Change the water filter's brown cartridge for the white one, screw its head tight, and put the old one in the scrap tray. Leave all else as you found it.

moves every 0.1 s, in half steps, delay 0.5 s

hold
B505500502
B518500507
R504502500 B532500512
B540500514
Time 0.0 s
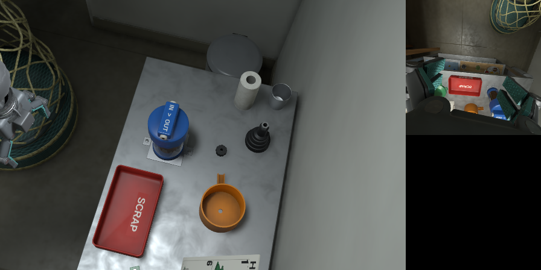C566 R427726344500600499541501591112e310651321

B537500514
B525500510
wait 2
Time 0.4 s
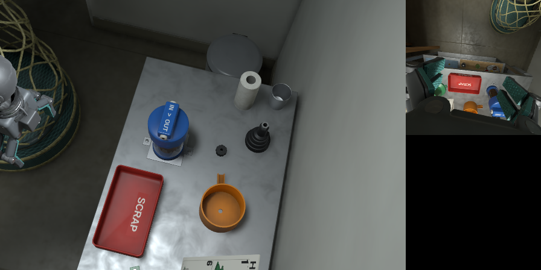C566 R436726343500600499540500592112e320651317

hold
hold
hold
hold
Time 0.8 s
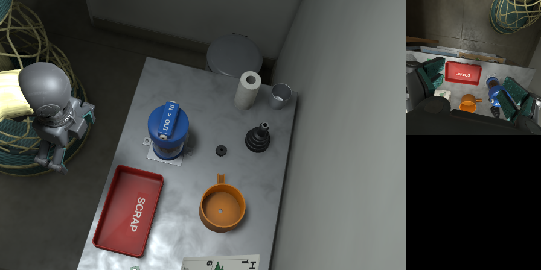C566 R451727342499600500537501593112e335651313

hold
hold
hold
hold
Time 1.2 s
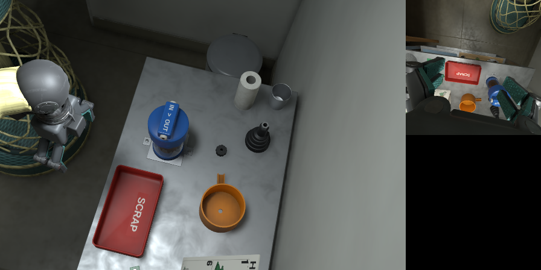C566 R451726342500600500537500593112e335651313

R517500512500514500500
R537502525500532500500
R561504540500548500500
R577506549500562500500e586450544
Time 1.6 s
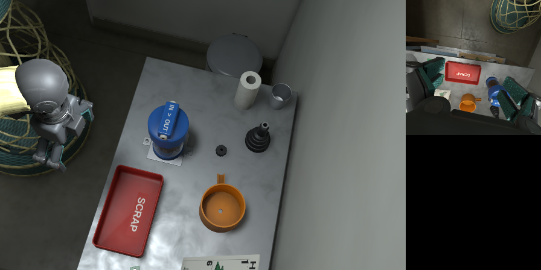C566 R451726342500600500537501593112e335651313

R584506552500570500500e596452550
R586508553501572498500e597454557
R584510552501572498500e596458561
R583512554501574498500e594464565
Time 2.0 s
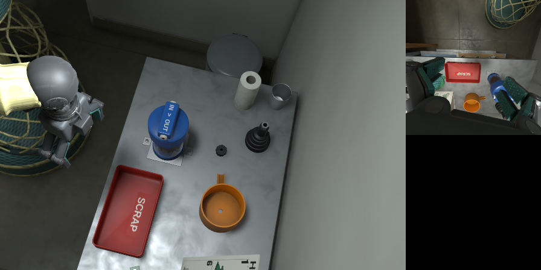C566 R459727347500600500557500583112e344645318

R581516550501570498500e589470565
R576518546499566497500e583476565
R562520538499556497500e570484554
R546518529501546498500e553492543
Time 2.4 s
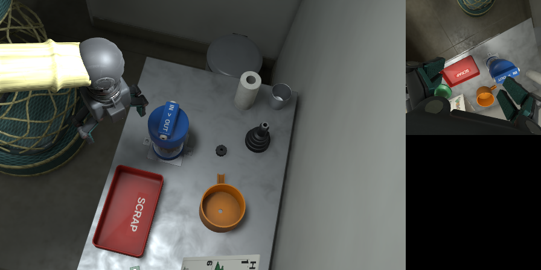C566 R477729358499600500591501541112e365634330

R530516517501532498500e536496529
R518514510501520498500e521498518
R508506506501510498500e509500508
Re502500501
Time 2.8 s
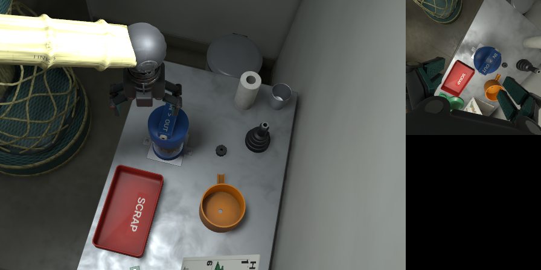C566 R493733368500600500600500493112e384629344

hold
R498500499500500500500
R500504500
R507518503
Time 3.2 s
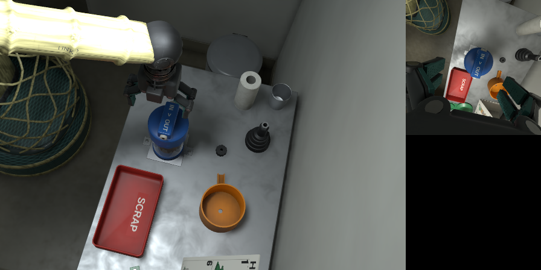C566 R498736371500600500597500476112e390629349

R514536504500498500489
R521558502e535526500
R521570502500498500460e540532498
R514568502500498500460e534530497
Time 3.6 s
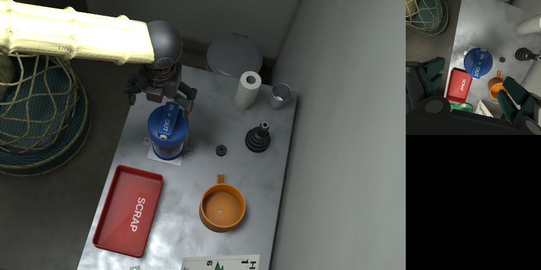C566 R498737371500600500597500476112e390629348

R504558502498500499463e525522498
R499542502
R497528501
R500514500
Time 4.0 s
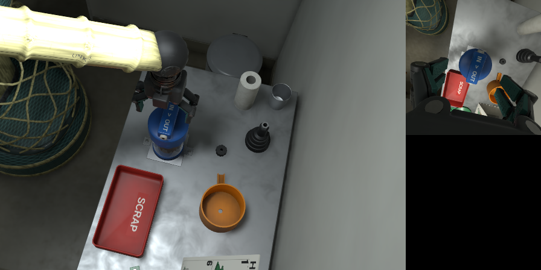C566 R502748371500600500597500477086e397634349

hold
hold
R499498502500500500460
R499498502500500500460
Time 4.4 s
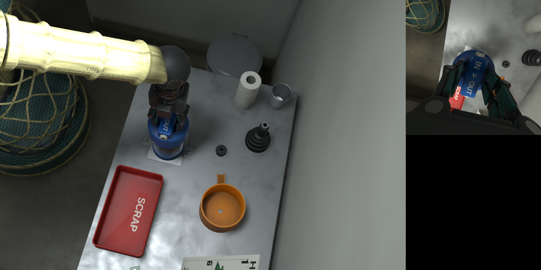C566 R502758372500600500597500477050e402637348

R500500500500500500460
R500500500500500500490
R500500500500500500490
R500500500500500500490
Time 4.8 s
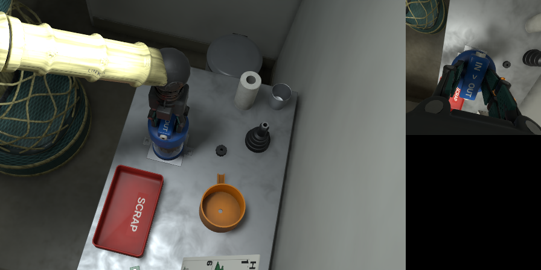C566 R502759372500600500597500477046e402638349

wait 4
R500500500500480500500
R500500500500456500500e493520475
R500500500500432500500
R500500500500414500500e491536457
R502500501500400500500
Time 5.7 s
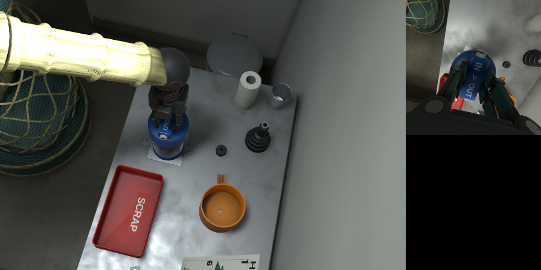C566 R502759372500600500597500477034e402638349

R502500501500392500500e489546454
R502500501500390500500
R503500499500392500500e493544462
R502500501500392500500
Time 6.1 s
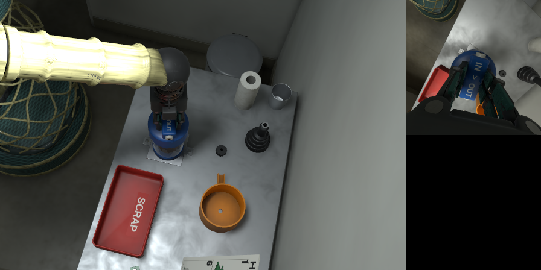C566 R502759372500600500597500523034e400643342

R502500501500394500500e496540470
R504500502500396500500
R504500502500394500500e497538477
R504500502500396500500
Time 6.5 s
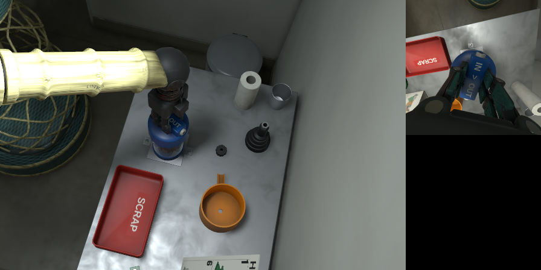C566 R502758371500600500549500587034e398652333

R504500502500396500500e498534480
R503500503500396500500
R503500503500396500500e500530485
R503500503500394500500e500534485
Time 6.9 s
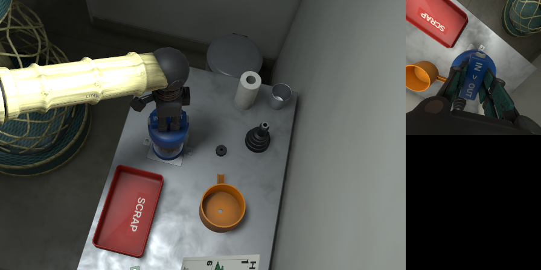C566 R502758371500600500471500596034e397660327

R503500503500394500500
R501500503500396500500e501528487
R500500504500396500500
R500500504500396500500e502526490
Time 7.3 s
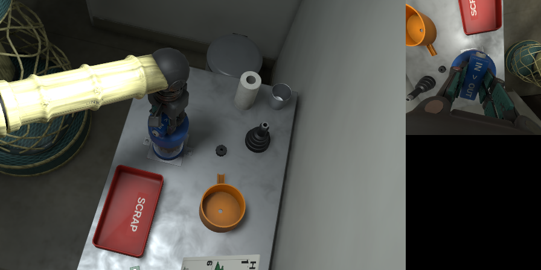C566 R502758371500600500412500547034e396667323

R500500504500396500500
R500500504500396500500e500524491
R498500504498396499500
R499500502498396499500e500522491
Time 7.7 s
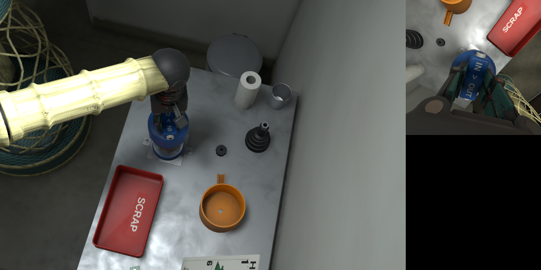C566 R502758371500600500405500469034e395673320

R499500502498402499500
R499500502498420499540e499518493
R497496501498466499540
R498494499500516500540
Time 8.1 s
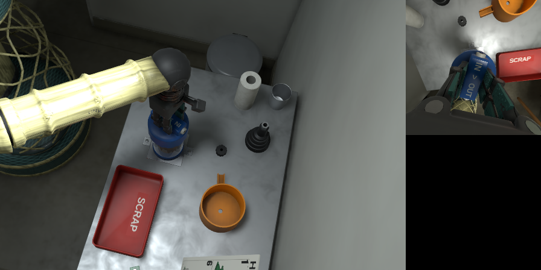C566 R503758371500600500456500410034e395677318

R498492499500562500540
R498492499498594499540e497476507
R497492501498604499540e499476508
R499496502500604500540e500478509
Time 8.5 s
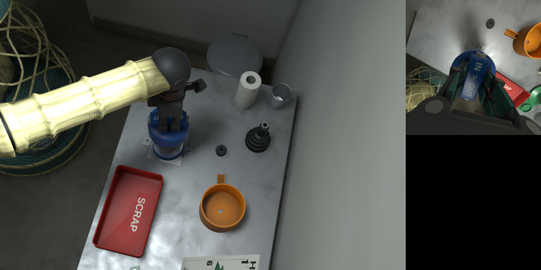C566 R503758371500600500508500400034e396681317

R501496503500606500535
R499496502500604500500e500476509
R499496502500604500500
R500500500500602500500e500476511
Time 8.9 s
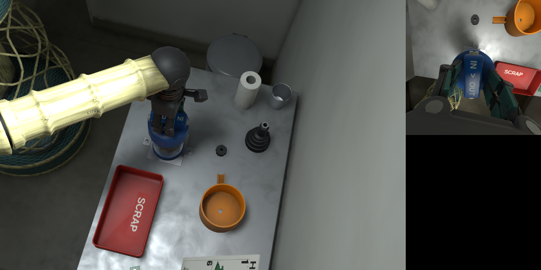C566 R502757371500600500450500413077e395677318

R502500501500604500500
R501500503500604500500e502478512
R499502502500604500500
R500502500500602500500e501474513
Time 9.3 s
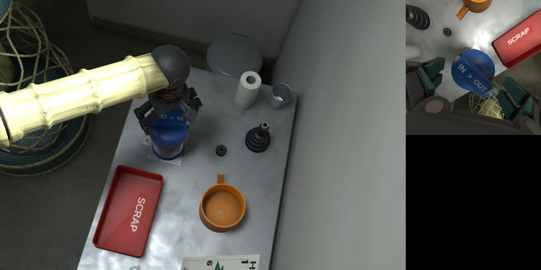C566 R502756371500600500403500476112e395671320

R499502502500602500500
R499502502500604500500e503470519
R501502503500588500460
R500504500500558500460
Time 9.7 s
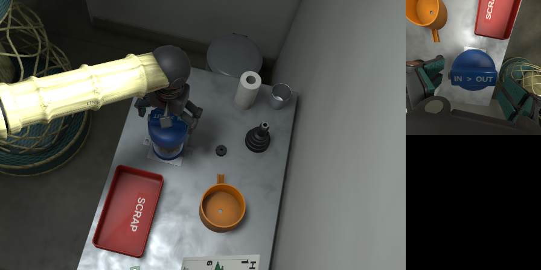C566 R502757371500600500415500553112e396666323

R500504500500512500460e500500500
R500504500500460500460
R500500500500422500460e497528481
R500498500500404500460
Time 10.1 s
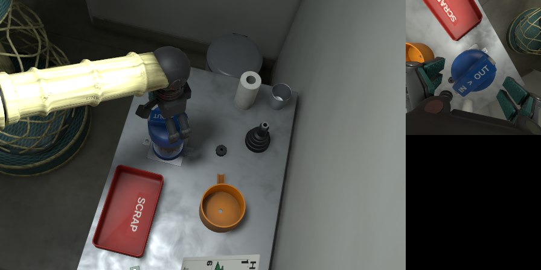C566 R502757371500600500474500596111e397659327

R500500500500396500460e495532481
R500500500500396500490
R500500500500394500490e498532484
R500500500500396500490
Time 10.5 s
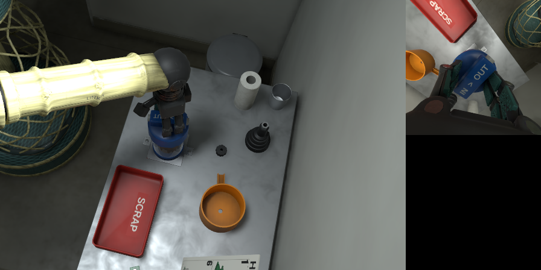C566 R502758371500600500455500589044e396662326

R500500500500394500500e499528487
R500500500500396500500
R500500500500396500500e499528487
R500500500500396500500
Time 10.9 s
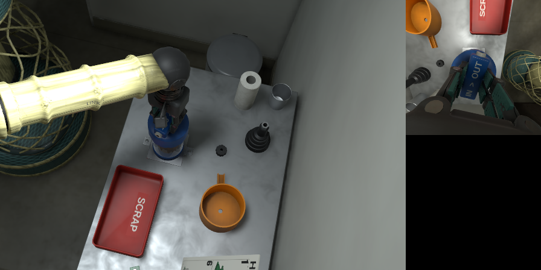C566 R502757371500600500405500530034e396668322

R500500500500396500500e498522490
R500500500500396500500e498524490
R500500500500396500500
R500500500500402500500e499518493
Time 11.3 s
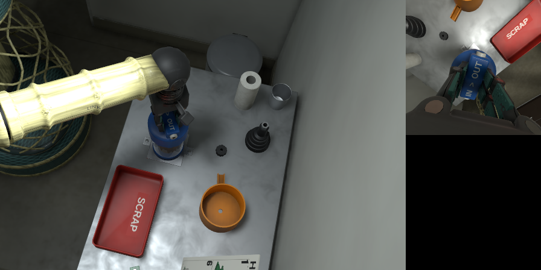C566 R502757371500600500412500453034e395674320

R500500500500416500500
R500500500500450500500e498512495
R500502500500480500500
hold
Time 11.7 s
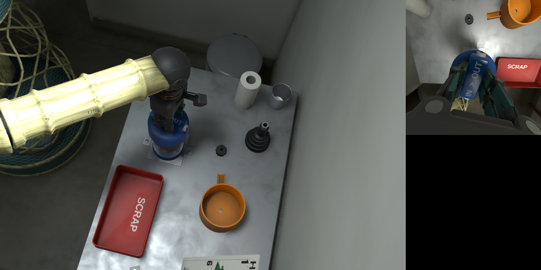C566 R502757371500600500472500404034e395678318

hold
R500498500500510500540
R500496500500526500540
R499494502500558500540e497486503
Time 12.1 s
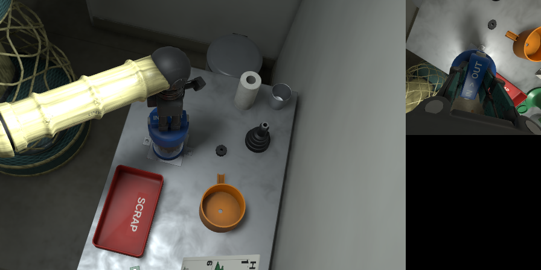C566 R502757371500600500513500401034e395681317

R499494502500588500540e498486504
R499494502500602500536
R499496502500606500500e500476509
R499496502500604500500
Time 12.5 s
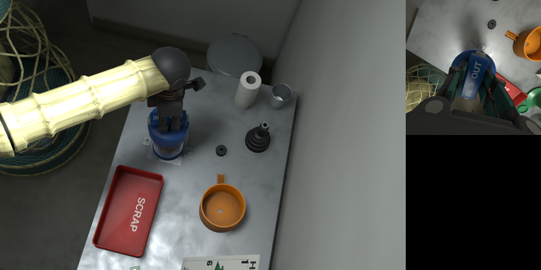C566 R502757371500600500504500400055e395680317

R501496503500602500500e500478509
R500496500500604500500
R500498500500606500500e502476512
R499500502500604500500
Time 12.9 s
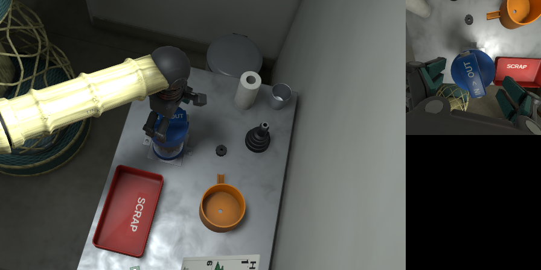C566 R502756371500600500436500423112e395675319

R499502502500602500500e503476514
R501502503500604500500e503478512
R500500500500604500500
R500502500500604500500e504472517
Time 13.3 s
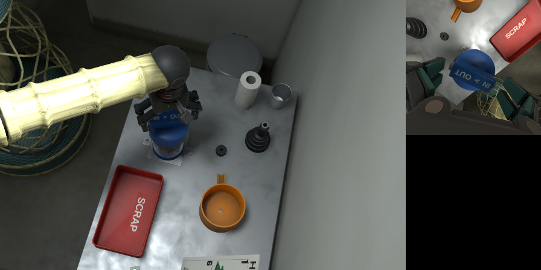C566 R502756371500600500400500492112e395670321

R499502502500604500500
R501502503500592500460e505474518
R499504502500564500460
R500506500500524500460
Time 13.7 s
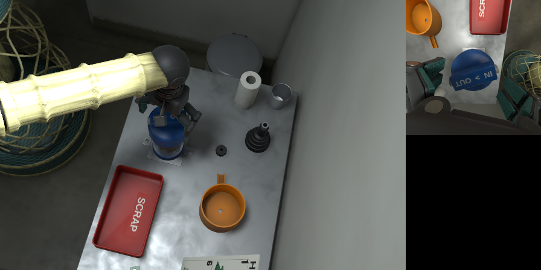C566 R502756371500600500424500565112e395664324

R500502500500470500460
R500500500500428500460e498526484
R500500500500406500460
R500500500500398500460e497534481
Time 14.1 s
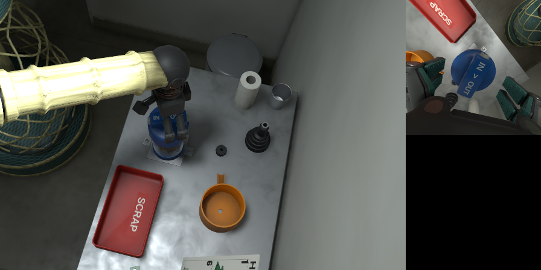C566 R502757371500600500481500598100e396659327

R499500502500396500490
R499500502500396500490e498530484
R499500502500396500490e500532485
R499500502498394499500
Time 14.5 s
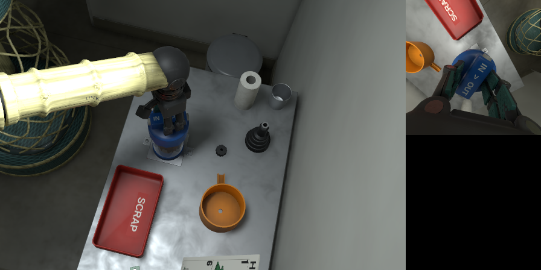C566 R502757371500600500441500581034e396663325

R499500502498394499500e499528487
R499500502498394499500
R499500502498396499500e500524489
R499500502498396499500
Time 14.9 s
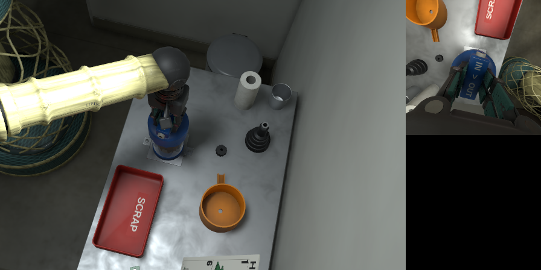C566 R502757371500600500401500515034e395669322

R499500502500394500500e498522490
R499500502500396500500
R497500501500402500500e499520493
R497500501500410500540
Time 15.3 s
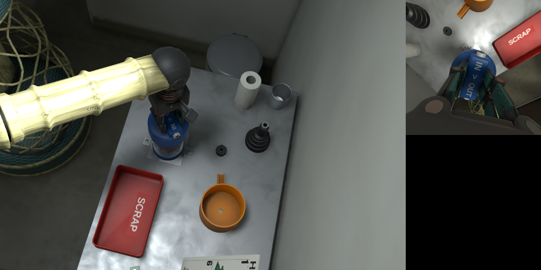C566 R502757371500600500420500440034e395675319

R497498501500448500540
R500494500501494498540e499504497
R502494501500542500540e498498499
R499496502500580500535
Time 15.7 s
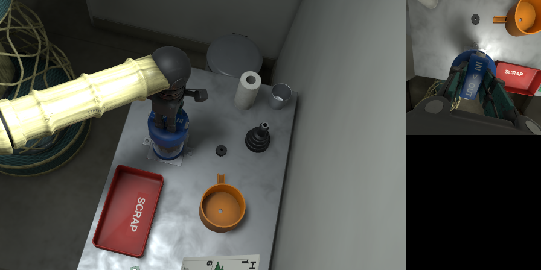C566 R502757371500600500485500401034e395679318

R499494502500598500500e499478508
R499494502500604500500
R500496500500606500500e500478509
R502496501500606500500
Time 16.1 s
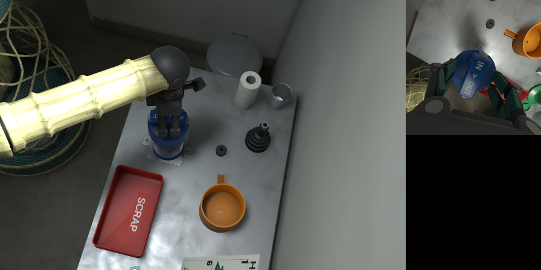C566 R502756371500600500495500400093e395680317

R502498501500604500500e502478510
R499496502500602500500
R499500502500602500500e502476512
R499500502500604500500
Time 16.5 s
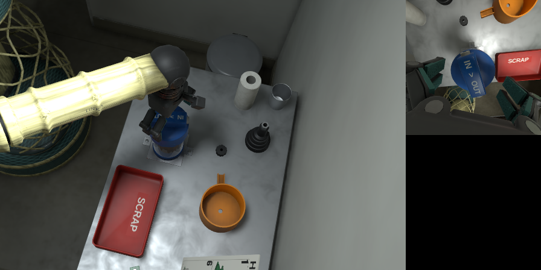C566 R502755371500600500426500432112e395674319

R499502502500604500500e503476514
R500500500500604500500
R500502500500604500500e504474515
R501502503500604500500
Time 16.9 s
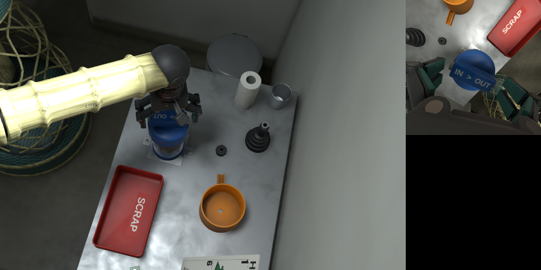C566 R502755371500600500400500505112e395669321

R501504503500598500460e505474518
R499504502500574500460
R500504500500546500460
R500502500500520500460
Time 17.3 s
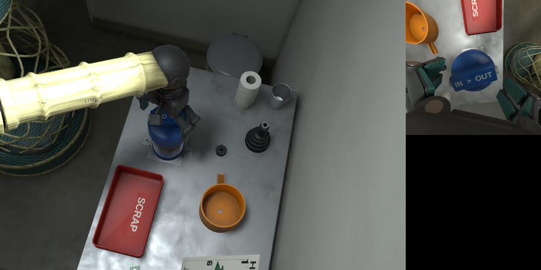C566 R502756371500600500434500575112e395663325

R500500500500504500460
R499500502500500500460
R499500502500500500460
R500500500500500500466
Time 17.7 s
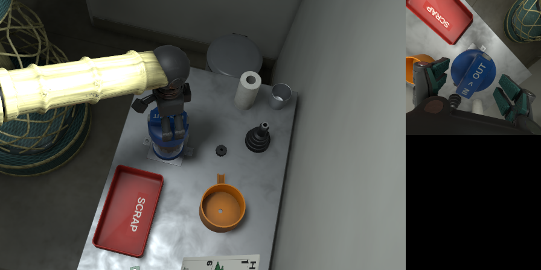C566 R502757371500600500486500599075e396658328

hold
hold
R499500502500464500500e498516490
R499500502500428500500
